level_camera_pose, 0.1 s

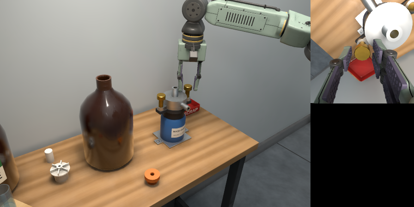R 120 392 797, 0 100 0, -100 0 5, 37. Base. Camera 584, 1 51 86, 100 -3 0
R530598449500600500400500505037 B500500500

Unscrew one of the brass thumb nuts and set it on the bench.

R530598449500600500415500552037
